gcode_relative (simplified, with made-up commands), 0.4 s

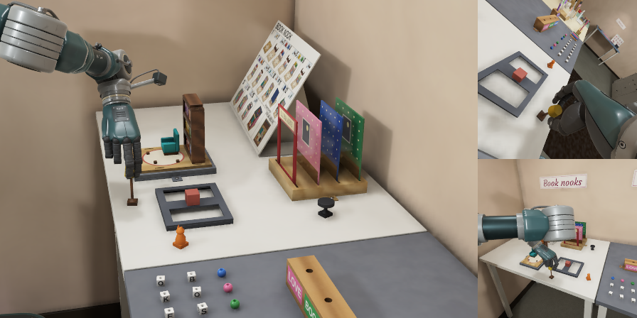R 468 -207 884, 0 0 -100, 18 -98 0, 30, tips 15 24 124, 23 69 125, 6 69 125, -10 40 66, -22 39 60. Base. Camera 533 -1495 1462, 12 91 -40, 99 -13 1

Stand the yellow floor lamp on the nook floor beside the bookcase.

G91 G1 X0.0 Y0.0 Z0.0 A0.0 B0.0 C0.0 S16.3
M100 (thumb) 0.1 4.5 0.1
M100 (index) 0.0 -5.8 0.0
M100 (middle) 0.0 -5.9 0.0
